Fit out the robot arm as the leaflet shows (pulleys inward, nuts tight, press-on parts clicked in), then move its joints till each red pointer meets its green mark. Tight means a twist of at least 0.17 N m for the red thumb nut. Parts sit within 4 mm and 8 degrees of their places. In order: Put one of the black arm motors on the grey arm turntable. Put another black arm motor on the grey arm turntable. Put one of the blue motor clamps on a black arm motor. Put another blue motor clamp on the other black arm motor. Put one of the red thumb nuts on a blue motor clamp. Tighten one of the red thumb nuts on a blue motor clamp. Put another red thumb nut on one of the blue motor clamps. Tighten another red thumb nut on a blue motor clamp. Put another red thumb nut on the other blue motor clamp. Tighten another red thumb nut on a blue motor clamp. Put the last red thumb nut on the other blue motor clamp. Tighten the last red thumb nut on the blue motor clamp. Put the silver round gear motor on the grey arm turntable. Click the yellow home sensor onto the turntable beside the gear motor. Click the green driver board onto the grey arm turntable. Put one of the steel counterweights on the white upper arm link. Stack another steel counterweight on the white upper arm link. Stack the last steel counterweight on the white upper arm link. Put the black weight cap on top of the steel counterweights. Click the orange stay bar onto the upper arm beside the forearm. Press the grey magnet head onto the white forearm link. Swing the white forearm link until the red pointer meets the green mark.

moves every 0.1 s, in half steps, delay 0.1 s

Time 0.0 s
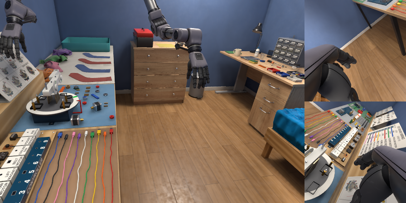C527 R337559486500600500519500402096t515488623i526605624m505606625r484606622l460602603e286485573 L553578466500600500481500598096t515512623i526395624m505394625r484394622l460398603e512528561

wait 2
Rr501490501l500498501
Rr504458494l505476507
Rr505437467l511447495
Rr504448447l512439467
Rr501477457l507461453
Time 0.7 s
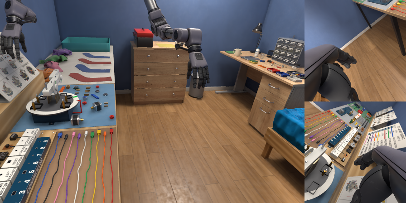C527 R337559486500600500519500402096t515488623i526605624m505606625r486578621l463588609e286485573 L553578466500600500481500598096t515512623i526395624m505394625r484394622l460398603e512528561

Rr500496478l502489465
Rr500499493l499502485
Rr500500495l500501494
L492498511500502503500
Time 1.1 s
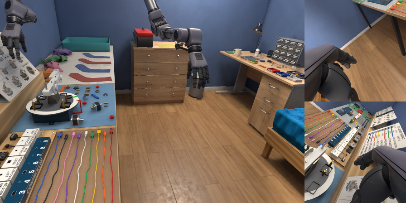C527 R337559486500600500519500402096t515488623i526605624m505606625r489539570l473538563e286485573 L553578466500600500481500598096t515512623i526395624m505394625r484394622l460398603e512528561

Rr500501498 L477498531502506507500
L461498553506508509500
L446496570506512512500
L440494578507514515500
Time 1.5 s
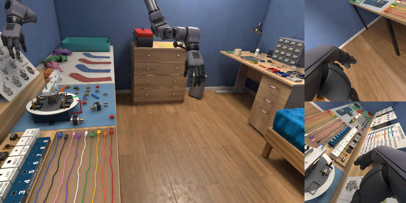C527 R338559486500600500519500402096t515488623i526605624m505606625r489540566l473537560e286485573 L548578472496600502485497599096t515512623i526395624m505394625r484394622l460398603e512530568

L437494583508514516500
L436494584510514517500
L436494584510514517500
L434494586510514517500
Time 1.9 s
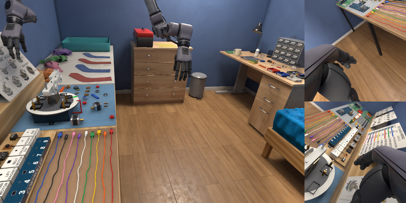C527 R337559486500600500519500402096t515488623i526605624m505606625r489540566l473537560e286485573 L534576490486599508495491600096t515512623i526395624m505394625r484394622l460398603e515533587

L434496583511514516500
L434494583511514516500
L434494583511514516500
L436494584513514517500
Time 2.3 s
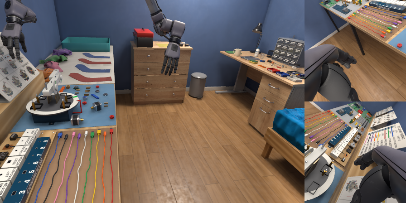C527 R337559486500600500519500402096t515488623i526605624m505606625r489540566l473537560e286485573 L518575509477596517507484598096t515512623i526395624m505394625r484394622l460398603e517531604

L433494585513516517500
L434494583512516514500
L435496581512514514500
L433496585514514515500
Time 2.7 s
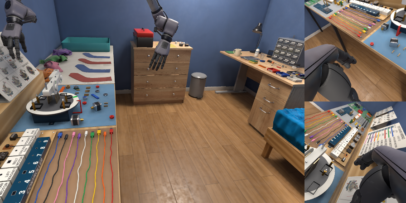C527 R338559486500600500519500402096t515488623i526605624m505606625r489540566l473537560e286485573 L506573525471592526519478596096t515512623i526395624m505394625r484394622l460398603e518526618

L434494583515514513500
L436494580513514512500
L439496577512512511500
L449496562510510510500
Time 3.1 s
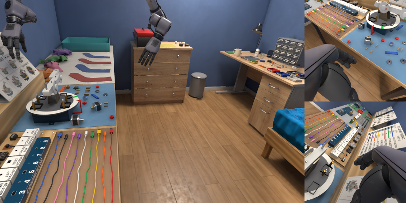C527 R337559486500600500519500402096t515488623i526605624m505606625r489540566l473537560e286485573 L491572544466586538531472591096t515512623i526395624m505394625r484394622l460398603e514523630

L464498543510508507500
L481498523
L493500510502502501500
hold
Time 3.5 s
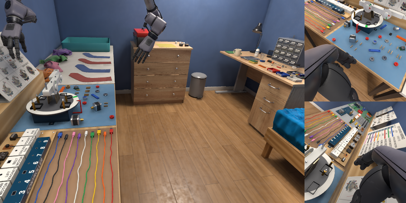C527 R337559486500600500519500402096t515488623i526605624m505606625r489540566l473537560e286485573 L481571556464581546539468586096t515512623i526395624m505394625r484394622l460398603e506523636

L500500500
hold
B503503500
B510509500
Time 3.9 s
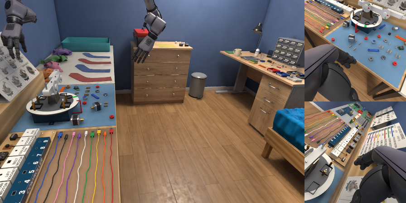C527 R337559486500600500519500402096t515488623i526605624m505606625r489540566l473537560e286485573 L480571557464581547540468586096t515512623i526395624m505394625r484394622l460398603e506523636

B519518500
B528526500
B535533501
B541539501
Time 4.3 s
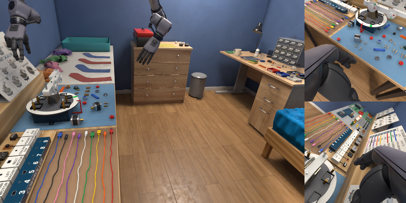C527 R348559478500600500519500402096t515488623i526605624m505606625r489540566l473537560e295485567 L491571549464581547539468586096t515512623i526395624m505394625r484394622l460398603e514523630

B544542500
B546543500
B545542500
B541539501
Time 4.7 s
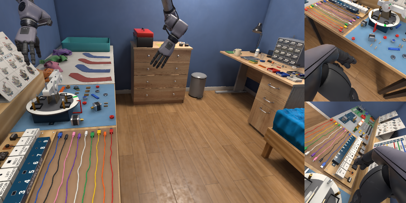C527 R367559464500600500519500402096t515488623i526605624m505606625r489540566l473537560e316485552 L510571536464581547539468586096t515512623i526395624m505394625r484394622l460398603e536523615

B535533501
B529527500
B520519500
B511511500
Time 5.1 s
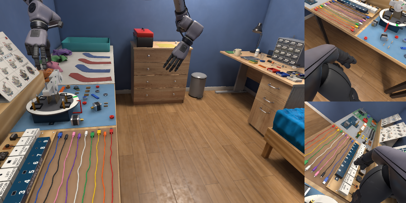C527 R387559450500600500519500402096t515488623i526605624m505606625r489540566l473537560e334485538 L530571521464581547539468586096t515512623i526395624m505394625r484394622l460398603e554523602

hold
hold
hold
hold
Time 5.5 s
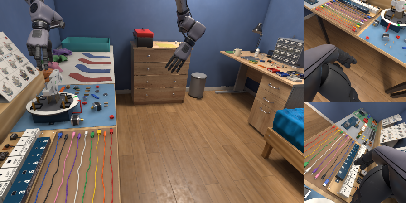C527 R389559449500600500519500402096t515488623i526605624m505606625r489540566l473537560e337485536 L531571521464581547539468586096t515512623i526395624m505394625r484394622l460398603e557523600

hold
R503518500502500501500t500501500i500499500m500499500
R510536500t500504501i500496501m500495500
R528556503506500499500t500508501i499492501m500492500
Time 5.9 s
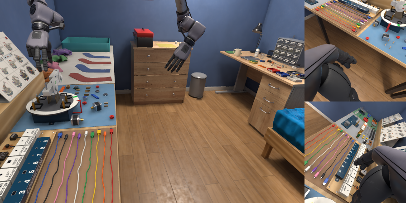C527 R389562449500600501519501402096t515489623i526604625m505606625r489540566l473537560e340492540 L531571520464581547539468586096t515512623i526395624m505394625r484394622l460398603e557523600

R524566501506498502500t500510501i499490501m500490500
R530572500506498502500t500511500i499490500m500489500
R530578503508500503500t500511500i499490500m500489500
R530576500508500503500t500511500i499490500m500489500
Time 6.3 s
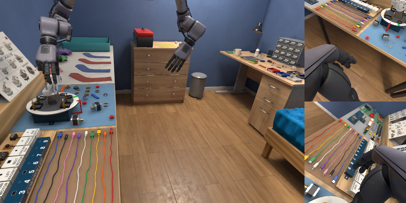C527 R394574449499600505520505402080t515499624i525594626m505595625r489540566l473537560e365521549 L531571521464581547539468586096t515512623i526395624m505394625r484394622l460398603e557523600

R527574500506498502500t500507500i500496500m500495500
R527574500506498502500t500506500i500496500m500495500
R529576501507500500500t500502500i500500499m500499500
R529574501506500502500t500509500i500496500m500495500r500500498l500500499
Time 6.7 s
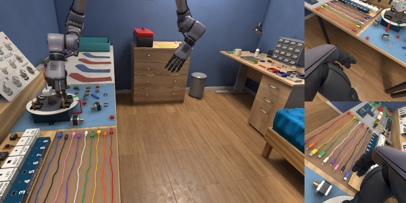C527 R401594450498599511521511403060t515510624i524585626m505585625r489540566l473537560e385534548 L531571520464581547539468586096t515512623i526395624m505394625r484394622l460398603e557523600

R528574503508500503500t500501500i500499500m500498500r500500499l500500499
R523564502506498502500t500503500i500497500m500498500
R517548500503498502500t500497500i500499500r500500501l500500501
R510528500502500501500l500500501
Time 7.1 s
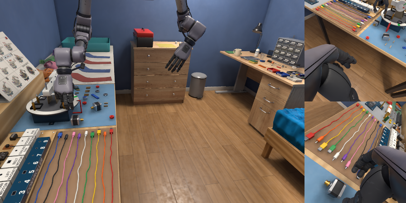C527 R407609450497599516522516404054t515514624i524582625m505582625r489540565l473537559e398538545 L531571520464581547539468586096t515512623i526395624m505394625r484394622l460398603e557523600

R506510499
hold
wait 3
R499500502
R497500500
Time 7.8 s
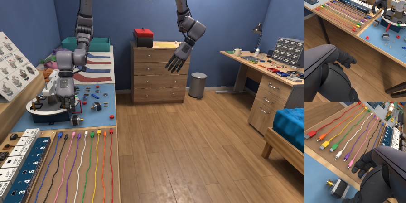C527 R408611450496599516521517404055t515512624i524582625m505582625r489540566l473537560e401539544 L531571520464581547539468586096t515512623i526395624m505394625r484394622l460398603e557523600

R497500500
hold
hold
R503518500
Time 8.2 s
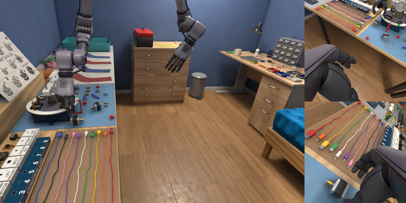C527 R407611450496599516521517404055t515512624i524582625m505582625r489540566l473537560e401539544 L531571520464581547539468586096t515512623i526395624m505394625r484394622l460398603e557523600

R507538500
R507540500
R506532499
R503518500
